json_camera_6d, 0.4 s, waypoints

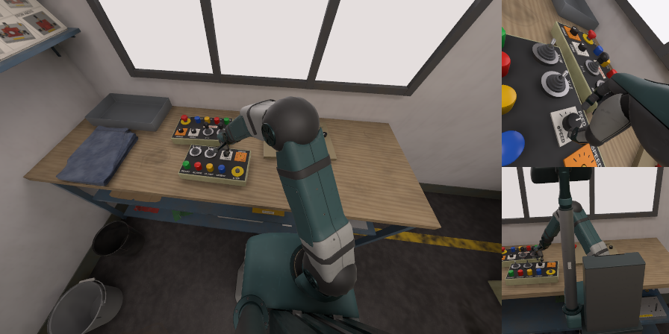R -130 -87 850, 0 57 82, -49 -72 49, 23, tips 15 20 124, 16 74 126, 6 43 74. Base. Camera 747, 0 -57 -82
{"arm": {"position": [-0.130, -0.087, 0.850], "rotation": [-0.870, 0.407, -0.280, -0.494, -0.717, 0.492], "gripper": 0.023, "thumb": [0.015, 0.020, 0.124], "index": [0.016, 0.074, 0.126], "middle": [0.006, 0.043, 0.074]}, "base": [0.000, 0.000, 0.000]}

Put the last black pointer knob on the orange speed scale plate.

{"arm": {"position": [-0.099, -0.102, 0.845], "rotation": [-0.896, 0.366, -0.250, -0.443, -0.739, 0.508], "gripper": 0.035, "thumb": [0.015, 0.012, 0.124], "index": [0.016, 0.082, 0.126], "middle": [0.006, 0.043, 0.074]}, "base": [0.000, 0.000, 0.000]}
